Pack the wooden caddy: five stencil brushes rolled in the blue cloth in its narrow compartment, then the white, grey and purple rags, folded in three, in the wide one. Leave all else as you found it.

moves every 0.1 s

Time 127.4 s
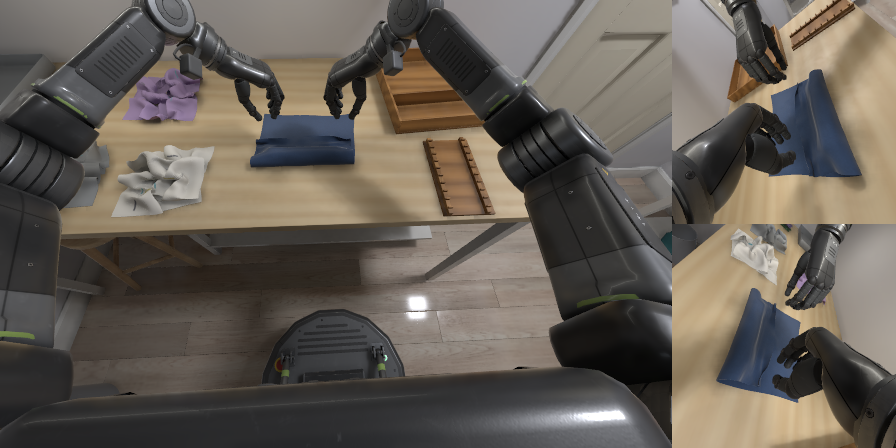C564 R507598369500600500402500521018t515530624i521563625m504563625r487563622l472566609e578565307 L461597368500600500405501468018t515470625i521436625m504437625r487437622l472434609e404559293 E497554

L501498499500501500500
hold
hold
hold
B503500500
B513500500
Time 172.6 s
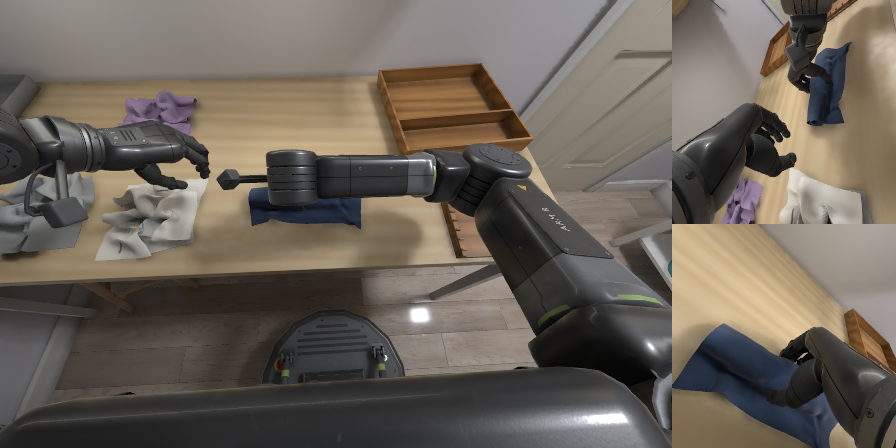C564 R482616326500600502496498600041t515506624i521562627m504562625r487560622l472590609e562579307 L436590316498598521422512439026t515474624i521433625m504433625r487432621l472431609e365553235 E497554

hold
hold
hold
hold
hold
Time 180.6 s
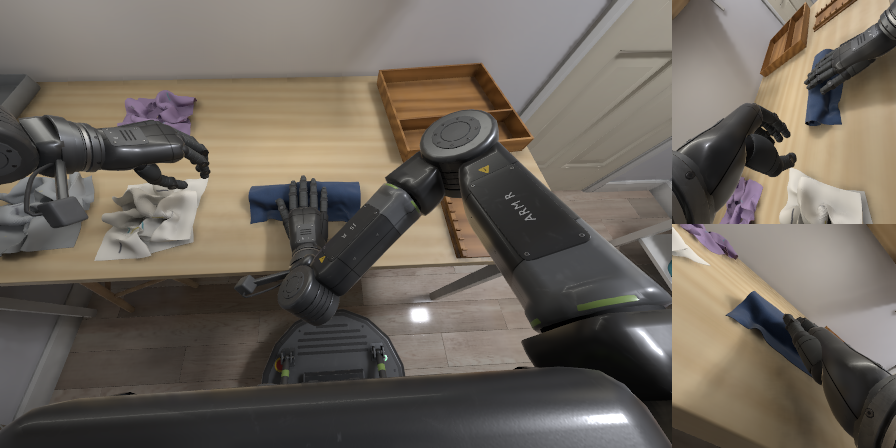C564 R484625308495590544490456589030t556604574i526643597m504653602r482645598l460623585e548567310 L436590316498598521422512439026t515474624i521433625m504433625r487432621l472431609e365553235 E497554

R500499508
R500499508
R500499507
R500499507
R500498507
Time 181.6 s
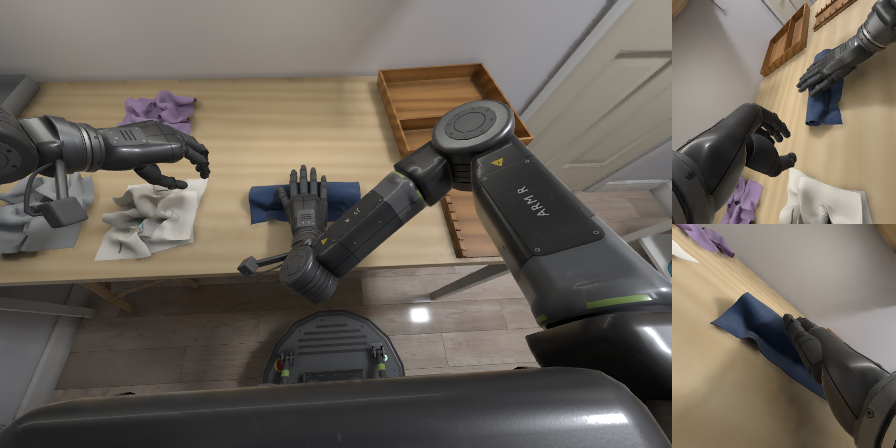C564 R483626317495590544490456589030t556604574i526643597m504653602r482645598l460623585e551564311 L436590316498598521422512439026t515474624i521433625m504433625r487432621l472431609e365553235 E497554

R500499508
R500499507
R501499507
R501499506
R501499504
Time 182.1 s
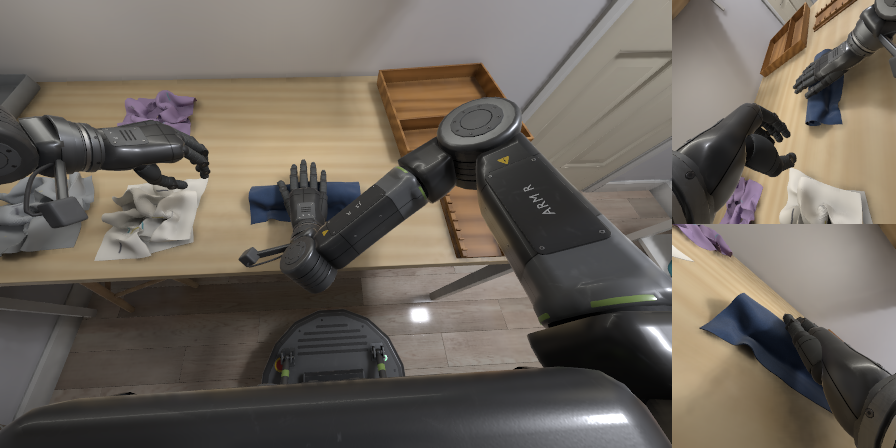C564 R483626321495590544490456589030t556604574i526643597m504653602r482645598l460623585e553564311 L436590316498598521422512439026t515474624i521433625m504433625r487432621l472431609e365553235 E497554

hold
hold
hold
R501498493
R501498485e493502499
R501497478e490503499
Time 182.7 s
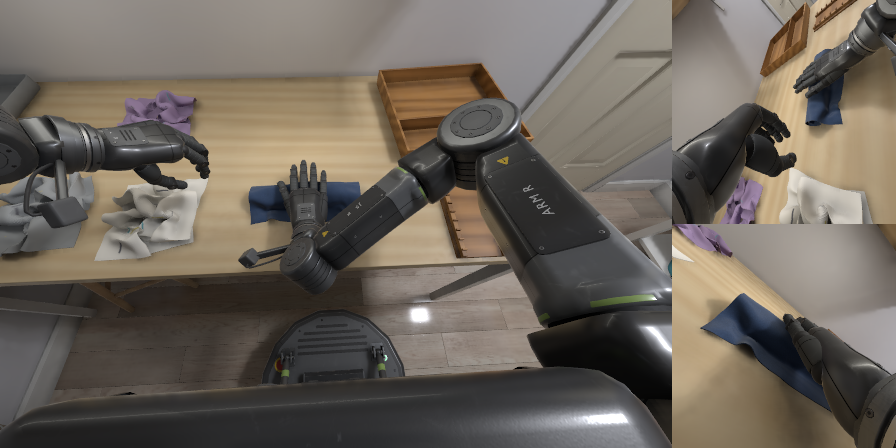C564 R483625319495590544490456589030t556604574i526643597m504653602r482645598l460623585e552564311 L436590316498598521422512439026t515474624i521433625m504433625r487432621l472431609e365553235 E497554

R502497476e490505498
R502498476e490507498
R502498477
R502501480
R502502485e497514496
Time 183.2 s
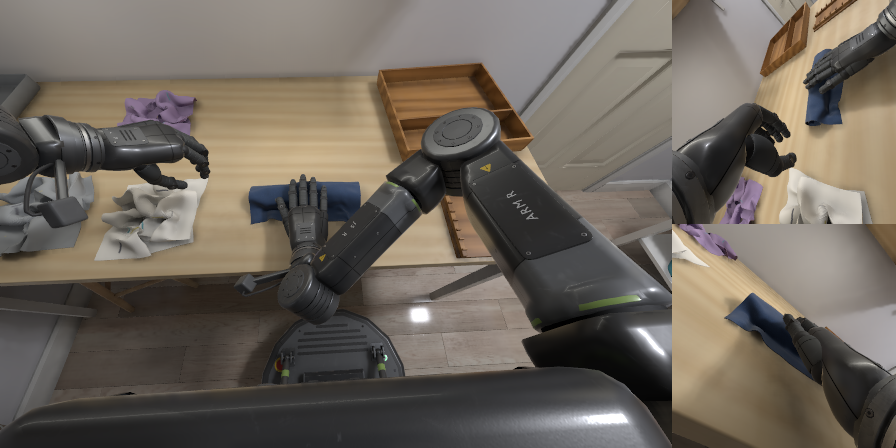C564 R484625309495590544490456589030t556604574i526643597m504653602r482645598l460623585e547567310 L436590316498598521422512439026t515474624i521433625m504433625r487432621l472431609e365553235 E497554

R501505492e501516496
R501506496e503515496
hold
hold
hold
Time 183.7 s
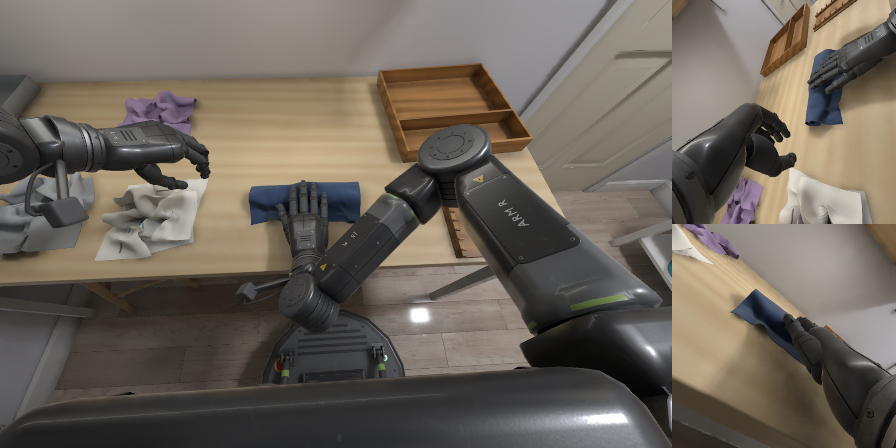C564 R484627306495590544490455589030t556604574i526644596m504654601r482646596l460623585e548573309 L436590316498598521422512439026t515474624i521433625m504433625r487432621l472431609e365553236 E497554

Rm501499502r500498501
R501500501m501498502
R501501503i501499502
R501501505r501498502
R500501507
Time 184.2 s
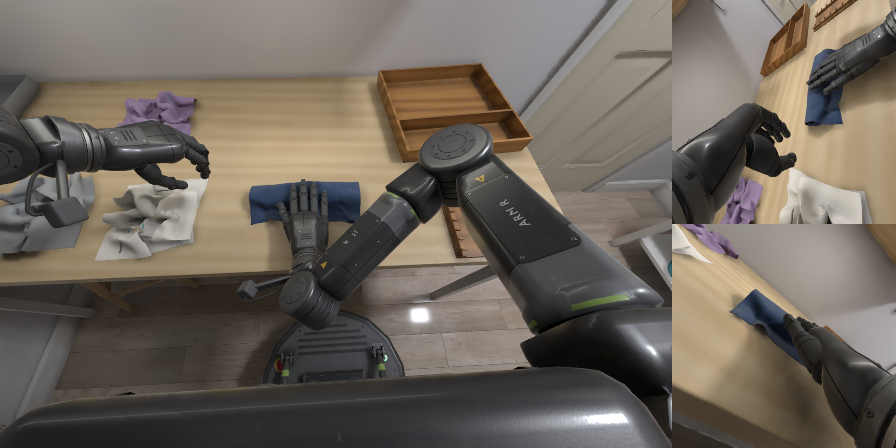C564 R484627308495589545490455589030t556604574i527645596m505654601r483645596l460623585e549572309 L436590316498598521422512439026t515474624i521433625m504433625r487432621l472431609e365553236 E497554

R500500507i500498502m500498502
R500500507r500498503
R501500507i500497502
R501500507m500501500
R501500507m500501499
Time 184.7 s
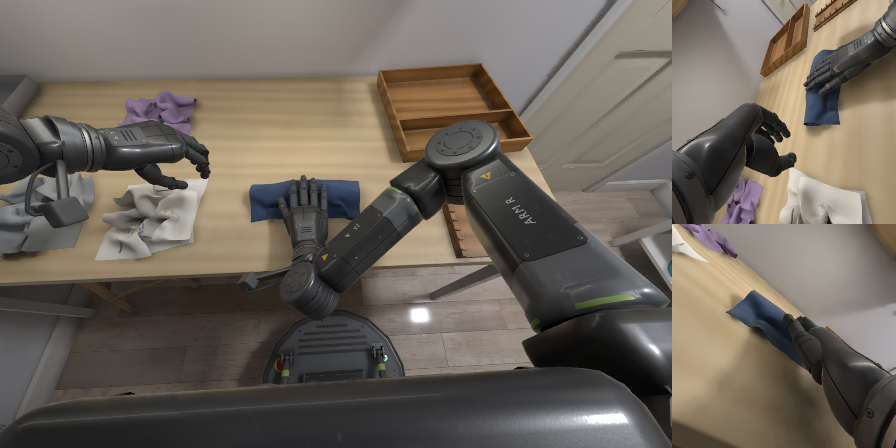C564 R484627311495589544490455589029t556604574i527643596m505653602r483644598l460623585e550571309 L436590316498598521422512439026t515474624i521433625m504433625r487432621l472431609e365553236 E497554

R500500507
R500500507i500499502r500501500
R500499506r500501499
R500500506i499499501
R500500506i499499501
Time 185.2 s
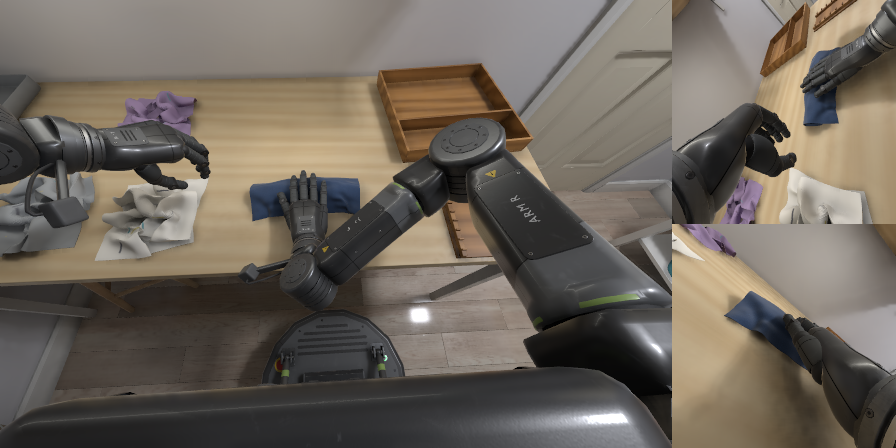C564 R483627314496590544490456589029t556604574i527642598m505653602r483645598l460623585e552570310 L436590316498598521422512439026t515474624i521433625m504433625r487432621l472431609e365553236 E497554

R501500507
R501500507i500500501l500499501
R501500507e502495501
R500500506i500501500e501495501
R500500506l500498502e501496501
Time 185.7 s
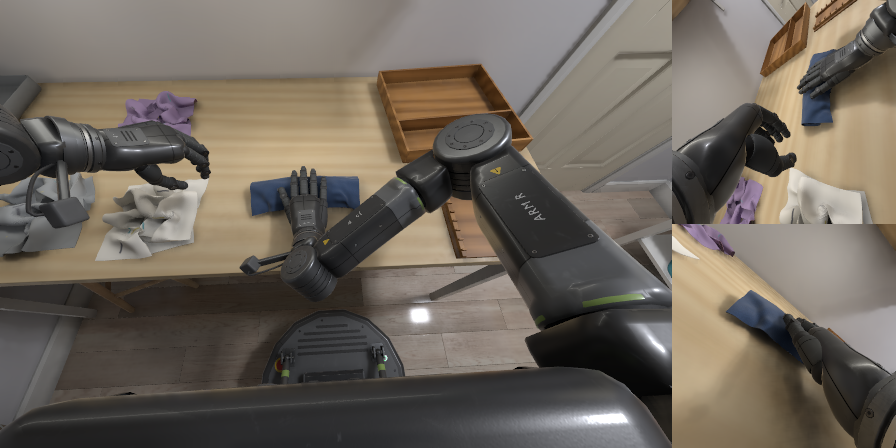C564 R483628318495590544490456589029t556604574i527643597m505653602r483645598l460623584e553569310 L436590316498598521422512439026t515474624i521433625m504433625r487432621l472431609e365553236 E497554

R501500506
R501500507t499500500i500499501
R501500507
R500500505i500500499
Ri500500499l500501500
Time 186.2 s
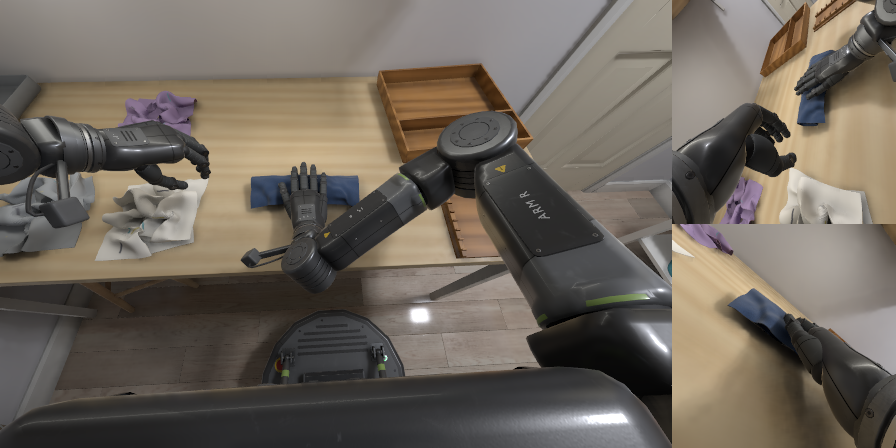C564 R483628321495590544490456589029t555604574i526643597m505653602r483645598l460622586e554568310 L436590316498598521422512439026t515474624i521433625m504433625r487432621l472431609e365553236 E497554

R501499500t500500501l500501499
hold
Rl500501498
Rt499500501l500502498
Rt500499501
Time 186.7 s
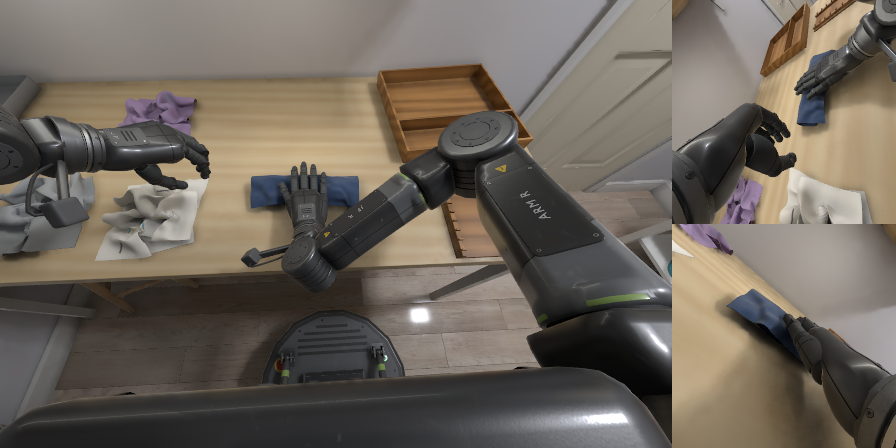C564 R483628321495590544490456589029t556604574i527643597m505653602r483645598l460623586e554568310 L436590316498598521422512439026t515474624i521433625m504433625r487432621l472431609e365553235 E497554

Rt501499501l499502497
Rt499500501
hold
Rl500501499
hold
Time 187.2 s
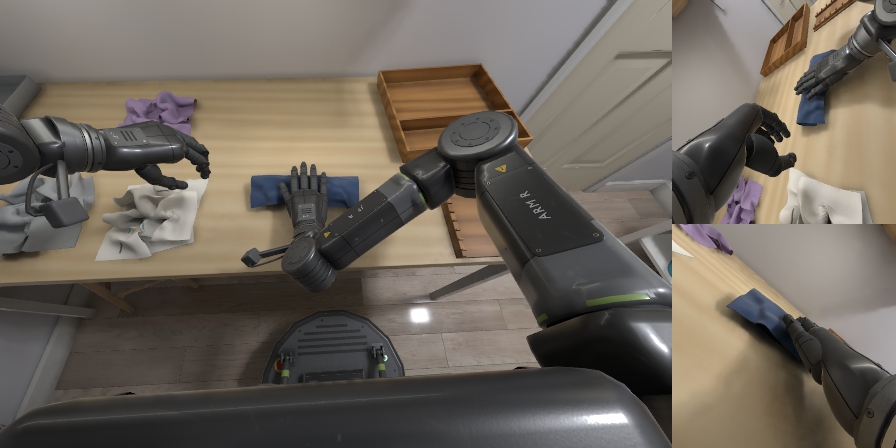C564 R483628321495590544490456589030t556604575i527643597m505653602r483645598l460622586e554568310 L436590316498598521422512439026t515474624i521433625m504433625r487432621l472431609e365553235 E497554

Rt499500500
Rt501500500l500501498
R501499501t499500500
R500499503t499500500
R500500506l500501499
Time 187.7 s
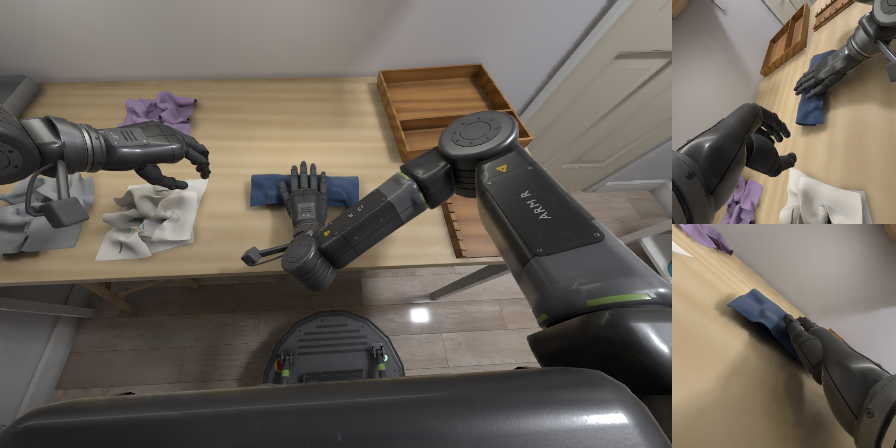C564 R483628322495590544490456589029t555604574i527643597m505653602r483645598l460622587e554568310 L436590316498598521422512439026t515474624i521433625m504433625r487432621l472431609e365553235 E497554

R501500507
R501500507l500502498
R501500506l500502498
R501500506
R501500506
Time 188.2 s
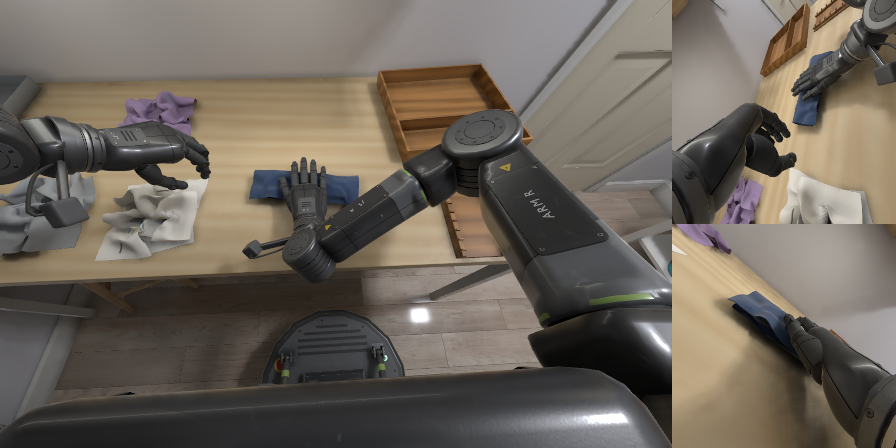C564 R483628325495590544490456589029t555604574i527643597m505653602r483645598l460624584e556568310 L436590316498598521422512439026t515474624i521433625m504433625r487432621l472431609e365553236 E497554

R500500507t500500501
R500500507l500499501e499496501
R501500507
R501500506l500499501
R501500506t501499501
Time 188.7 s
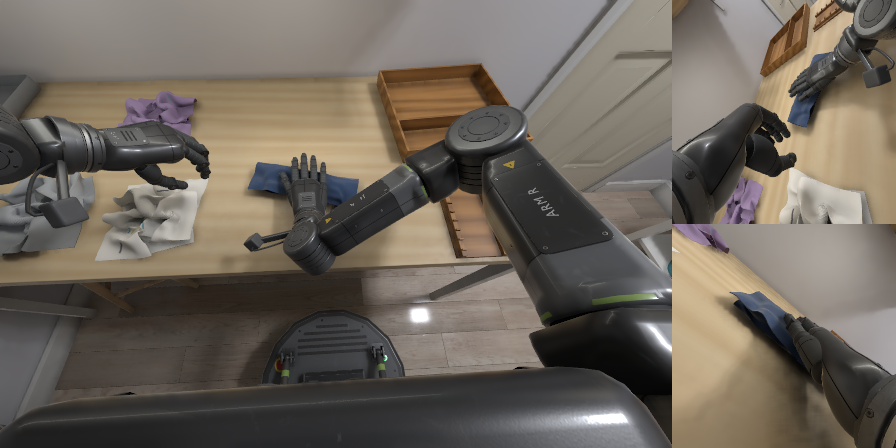C564 R483628329495590544490456589029t556604574i527643597m505653602r483645598l460623585e556566311 L436590316498598521422512439026t515474624i521433625m504433625r487432621l472431609e365553236 E497554

R500500506
R500500506
R500501506t499499502
R501500505
hold
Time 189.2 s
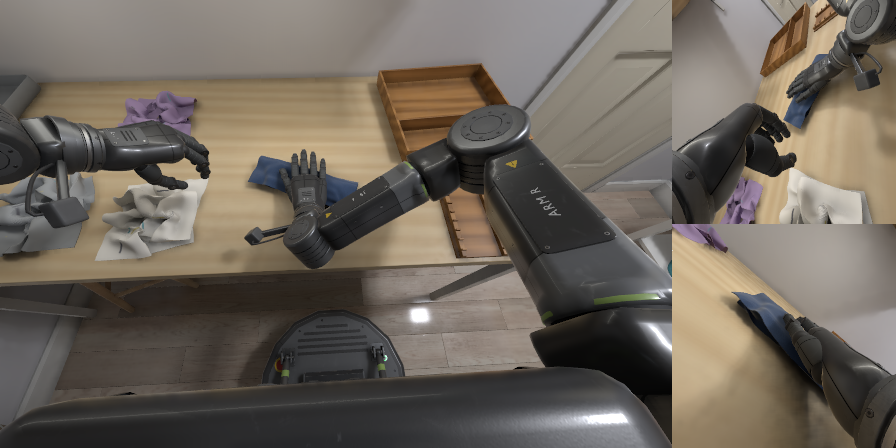C564 R482628332495590544490456589029t556604574i527643597m505653602r483645598l460623585e557566311 L436590316498598521422512439026t515474624i521433625m504433625r487432621l472431609e365553236 E497554

hold
hold
hold
R501494499t499500501
R501486499
R501476500499500500500t498500501e502484503
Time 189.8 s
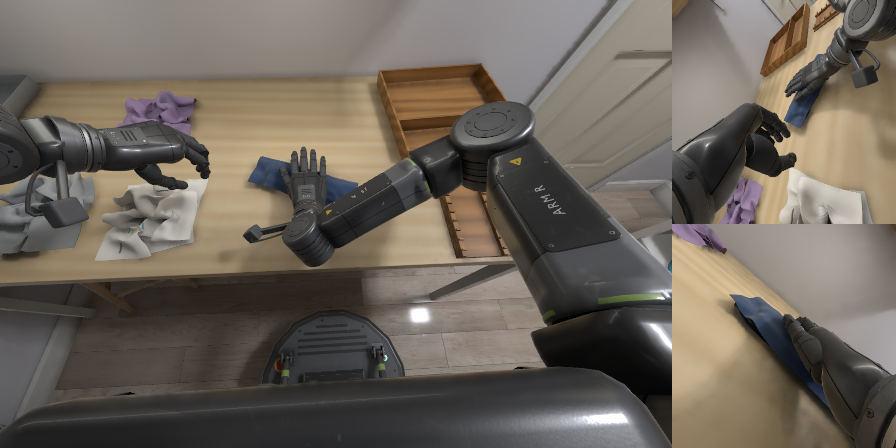C564 R483627332495590544490456589030t556604575i527643597m505653602r483645598l460623585e557565311 L436590316498598521422512439026t515474624i521433625m504433625r487432621l472431609e365553235 E497554

R500469501498501500500t499500500e502479504
R500465502495504500500t500500499e501479503
R500465503491508500500e500482502
R500466504489511500500e498484501
R500469505488511500500e496486501
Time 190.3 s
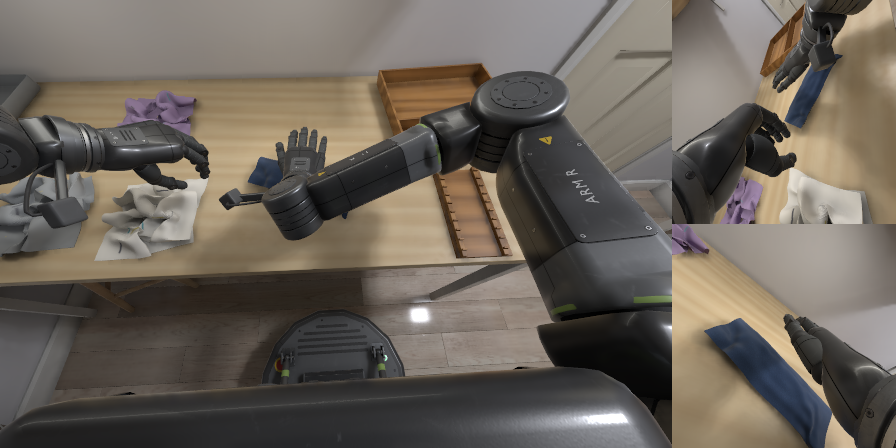C564 R483611333499594534498466594029t555604574i527643597m505653602r483645598l460623585e558556312 L435590316498598521422512439026t515474624i521433625m504433625r487432621l472431609e365553235 E497554

R500472504489510500500e495488501
R500475504491509500500e496489501
R500479503493507500500
R500482503494506500500
R501487501495504500500
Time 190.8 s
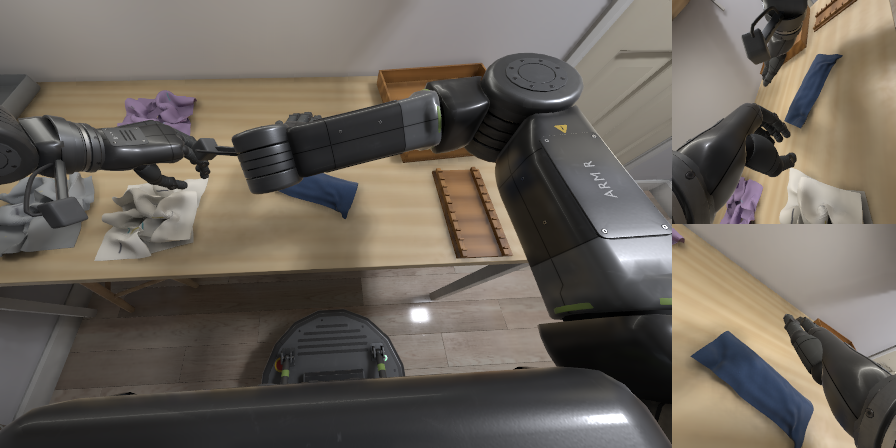C564 R482600334503598519513481597030t555604574i527643597m505653602r483645598l460623585e556551312 L436590316498598521422512439026t515474624i521433625m504433625r487432621l472431609e365553235 E497554

R501490501497503500500
hold
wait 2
Rt501500500
Rt511492504i499496505m500498502
Rt523468521i498487514m499487512r501495506l500499502
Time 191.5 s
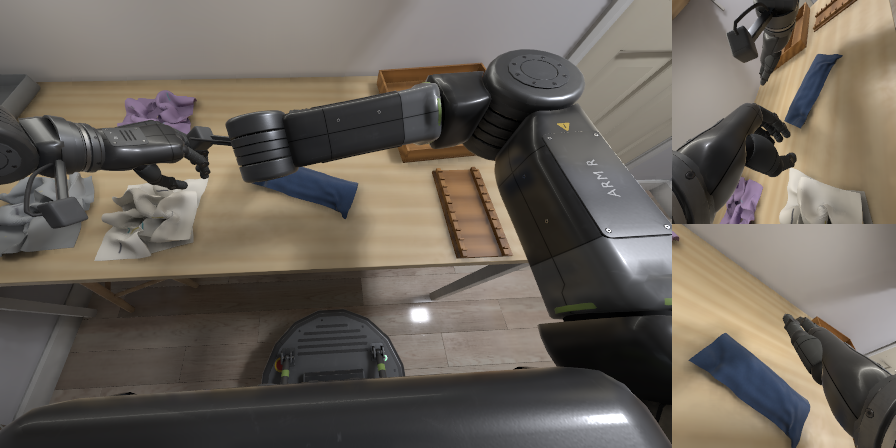C564 R482598334503599517515483597030t558602575i526642598m505653602r483645598l460623585e556550312 L436590316498598521422512439026t515474624i521433625m504433625r487432621l472431609e365553235 E497554

Rt514438538i496472523m499476518r502485514l503494507
Rt479415545i496470521m499463519r504474519l508488513
Rt441414530i497480512m500466512r504471516l510486513
Rt446445512i498488506r502479509l507491508
Rt467471498r501488504
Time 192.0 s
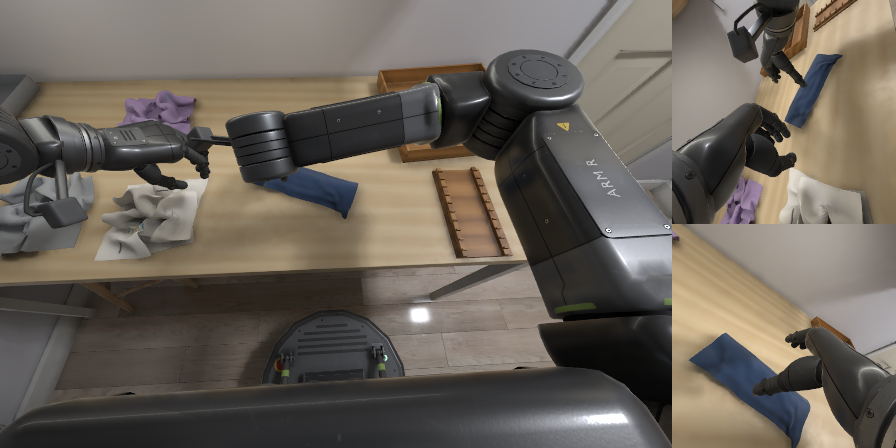C564 R482598334503598517515483597096t527498626i521609623m504608625r487612620l470609599e556550312 L436590316498598521422512439026t515474624i521433625m504433625r487432621l472431609e365553235 E497554

Rt489490497l502495503
Rt496495499
Rl501500500
Rt499500500
Ri500499501m500499500r500499500l499502499
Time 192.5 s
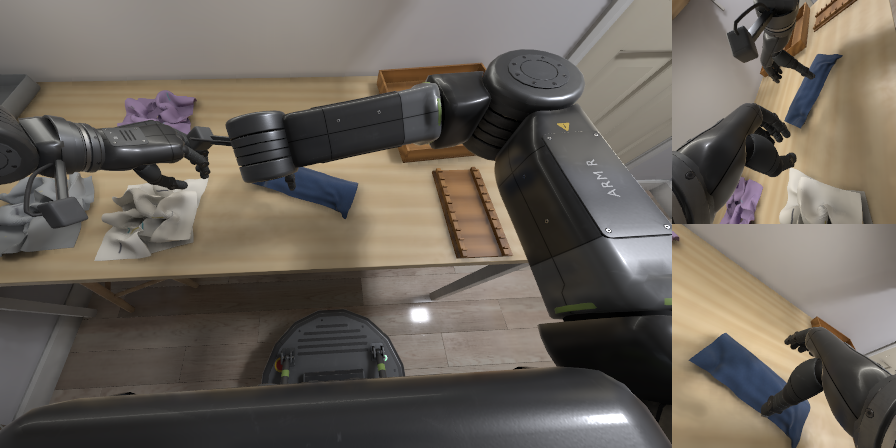C564 R482598334503598517515483597096t516488623i521606624m504606625r487607621l472602603e556550312 L436590316498598521422512439026t515474624i521433625m504433625r487432621l472431609e365553235 E497554

R501501499498502501500
R500505498496504501500
R499510498494507502500
R499513497493509502500
R499516498492510503500e492506499
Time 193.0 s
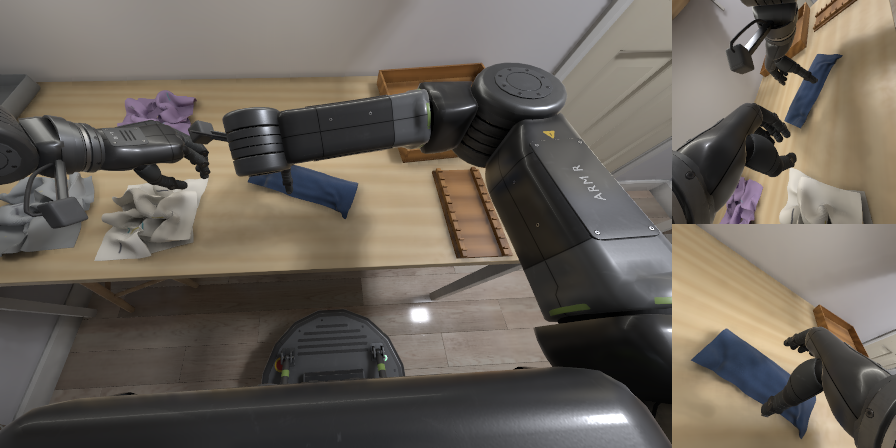C564 R482602334502600508525491597096t516488623i521603625m504606625r487606621l472602603e554553312 L436590316498598521422512439026t515474624i521433625m504433625r487432621l472431609e365553235 E497554

R499519497491510503500e492500499
R499520498494507502500e493501500
R500522498e495508500
R501521499
R501517499
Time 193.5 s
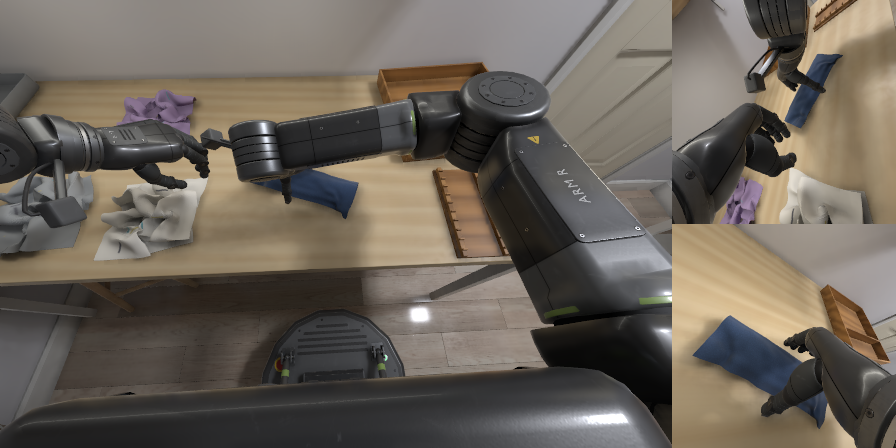C564 R481613333500600501532499595096t516488623i521603625m504606625r487606621l472602603e552556312 L436590316498598521422512439026t515474624i521433625m504433625r487432621l472431609e365553235 E497554

R501512499
R501509499
hold
hold
hold
R501499500t499506501i500499500m500499500r500497500l500498501
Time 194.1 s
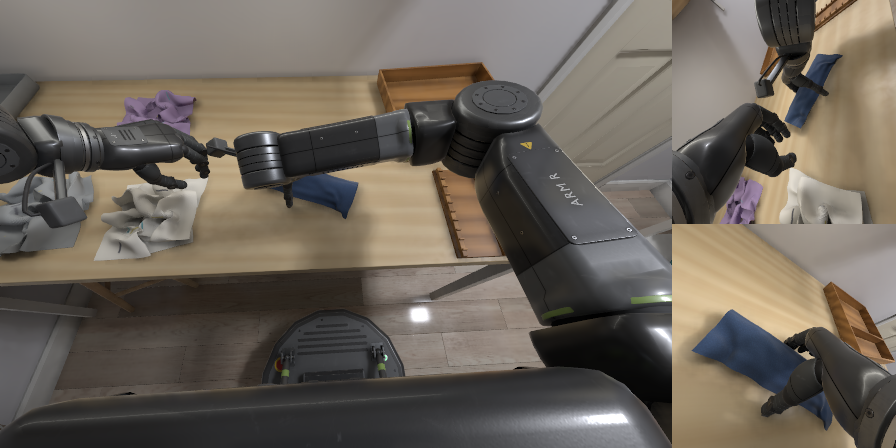C564 R481616333500600501532499595096t516488623i521603625m504606625r487606621l472602603e552558311 L436590316498598521422512439026t515474624i521433625m504433625r487432621l472431609e365553235 E497554

Rt499509501i500496500m500495500r500494500l500496502
R501499501t500508501i500497500r500494500l500496502
R502499501t500506500i500501499m500495500r500494500l500495502
R502499501t500505500m500495500r500494500l500495502
R502499501t500505500m500495500r500494500l500495502
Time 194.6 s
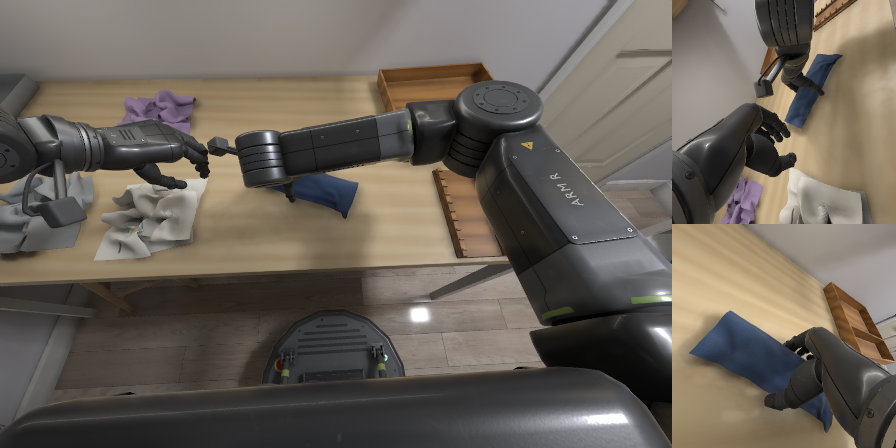C564 R481616333500600501532499595083t515499624i520595627m504599625r488597621l473592608e552558311 L436590316498598521422512439026t515474624i521433625m504433625r487432621l472431609e365553235 E497554

R501499501t500506500i501508498m500495500r500494500l500494501
R501499501t500506500m500495500r500494500l500496500
R501499501t500506500m500495500r500494500
Rt500505500i500503499m500495500r500494500l499501499
R502498501t500505500m500495500r500494500l499502498
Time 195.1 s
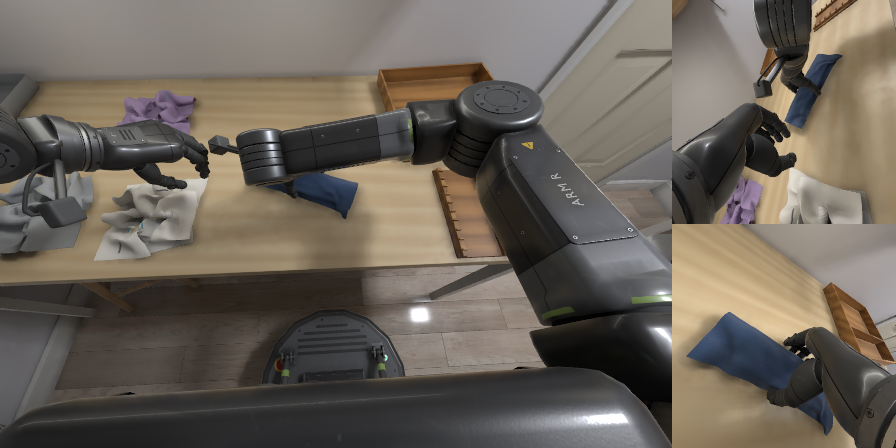C564 R481616334500600501532499595073t515508624i521603625m504590625r488587621l473583611e552558312 L436590316498598521422512439026t515474624i521433625m504433625r487432621l472431609e365553235 E497554

Rt500505500m500495500r500494500
R502499501t500504500m500495500r500495500l499507498
R501499501t500504500m500495500r500495500
R501499502t500504500m500495500r500495500
R501499501m500495500r500495500
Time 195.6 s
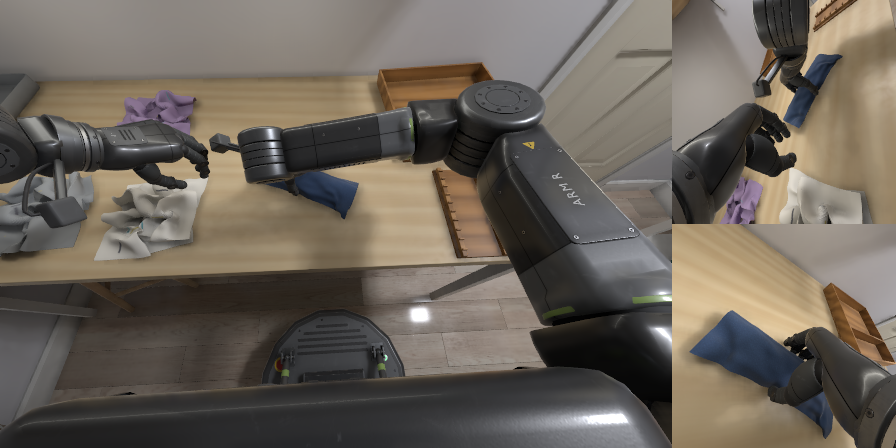C564 R482616335500600501532499595066t515512624i521603625m504583625r488580621l472591609e552558312 L436590316498598521422512439026t515474624i521433625m504433625r487432621l472431609e365553235 E497554

R502499501t500504500m500495500r500495500
R502499501m500495500r500495500
Rm500495500r500495500
R501499501m500495500r500495500
Rt499503500m500495500r500495500
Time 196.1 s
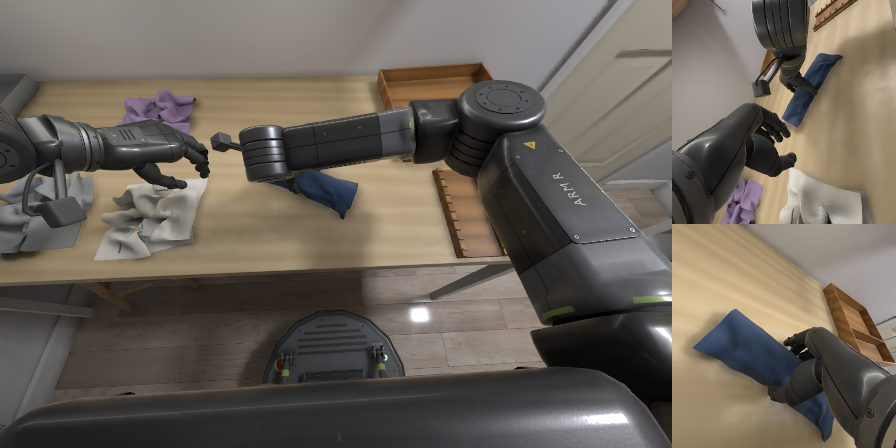C564 R482616336500600501532499595062t516513624i521603625m504576626r487573622l472591609e553558312 L436590316498598521422512439026t515474624i521433625m504433625r487432621l472431609e365553235 E497554

Rt499499500m500494500r500495500
Rm500494500r500495500
Rt500499500m500494500r500495500
Rm500493499r500495500
Rt499500500m500493499r500494500
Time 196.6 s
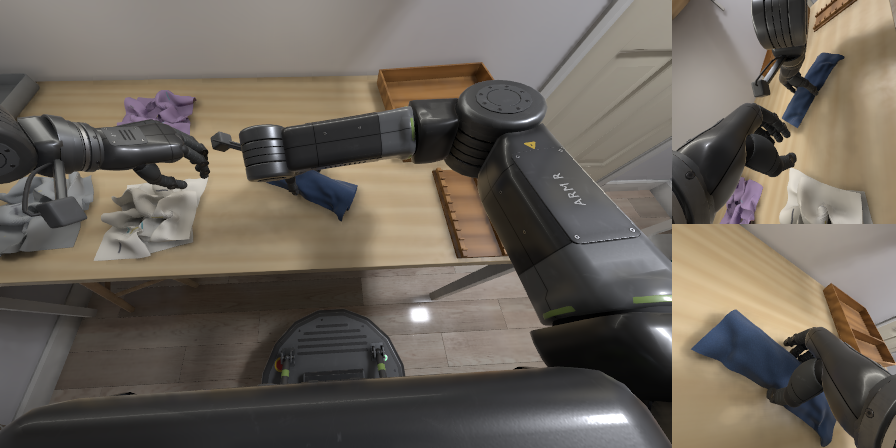C564 R482616336500600501532499595063t516509625i521603625m504571626r487568622l472591609e553558312 L436590316498598521422512439026t515474624i521433625m504433625r487432621l472431609e365553235 E497554

Rt499500500m500493499r500494500
Rt499500500m500493499r500494500
Rm500493499r500493499
Rt500501500m500493499r500493499
Rt499501500m500493499r501493499
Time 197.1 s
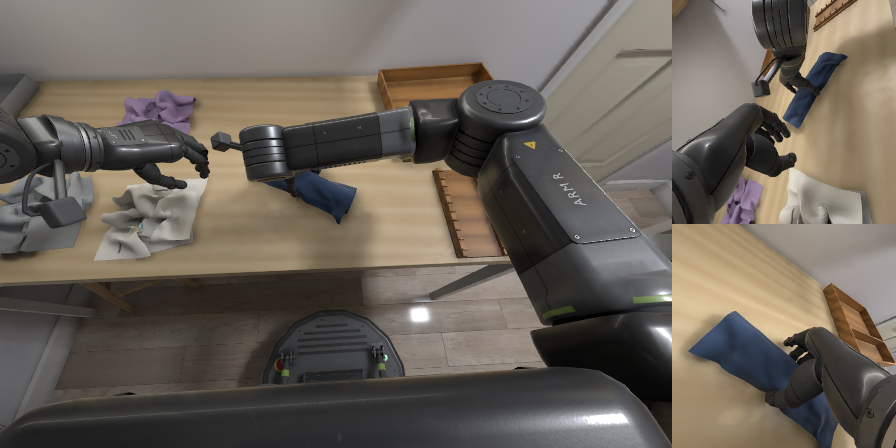C564 R482616336500600501532499595066t516503624i521603625m504565626r487561622l472591609e553558312 L436590316498598521422512439026t515474624i521433625m504433625r487432621l472431609e365553235 E497554

Rm500493499r501493499
Rt499502500m500493499r500493499
Rm501493499r500493499
R501499499t499503500m501493499r500493499
Rt498505501m501497499r500504500
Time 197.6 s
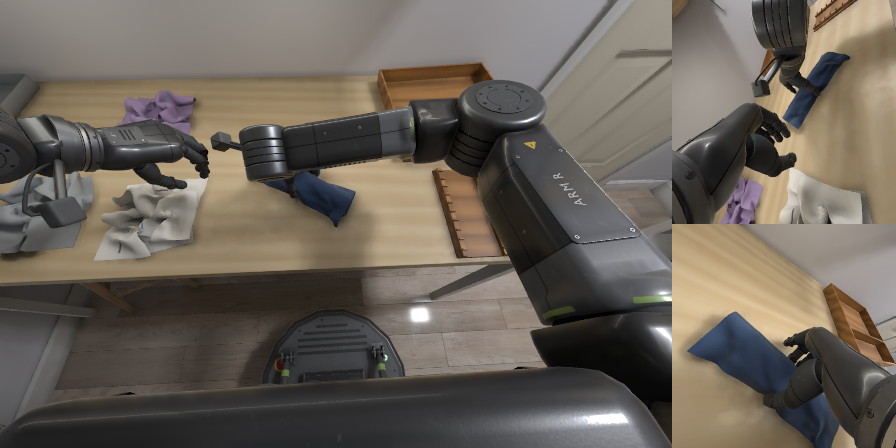C564 R482616336500600501532499595067t517499624i521603625m504560627r487555623l471591609e553558312 L436590316498598521422512439026t515474624i521433625m504433625r487432621l472431609e365553235 E497554

Rt498510501i500498501m500497498r501520499
Rt498515500i500496501m500496497l501499500
Rt499516500i500495501m500494497
hold
Rt499514500i500498501m501491497r500499500l500499500
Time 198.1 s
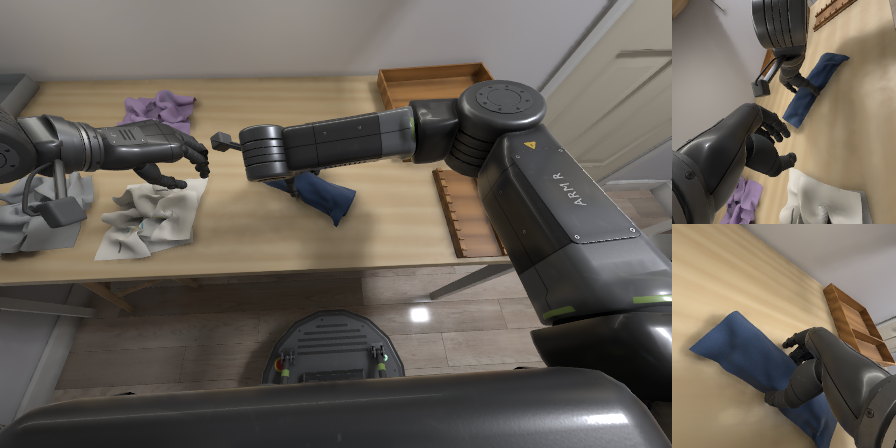C564 R482616336500600501532499595062t517503624i521597626m503563627r488575622l472589609e553558312 L436590316498598521422512439026t515474624i521433625m504433625r487432621l472431609e365553235 E497554

Rl500498501
Rt499516500i500498501m501490497
Rt499520499i500495501m500489496r500498500
Rt499520499i500495501l500501500
hold
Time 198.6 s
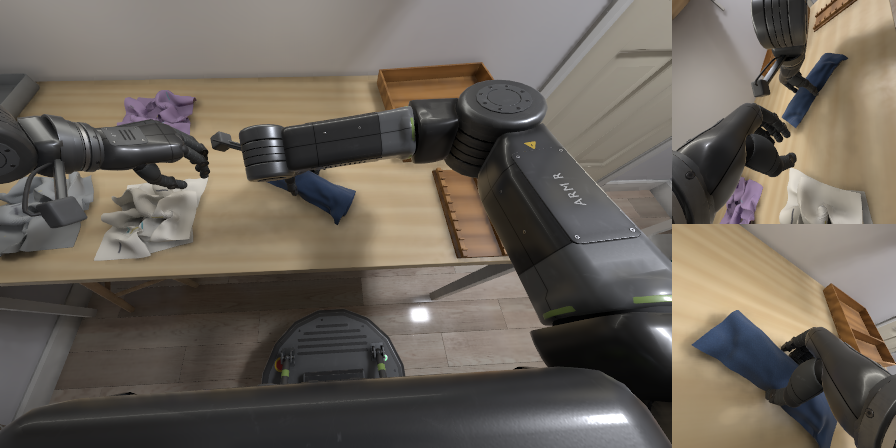C564 R482616336500600501532499595055t517507625i521590628m503565628r488572622l472588610e553558312 L436590316498598521422512439026t515474624i521433625m504433625r487432621l472431609e365553235 E497554

R501499499
Rt499518498i500500499m501486495r500499500
Rt500515498i500498499m501487497r500498499
Ri500498499
Ri500500498m501486496r500498500
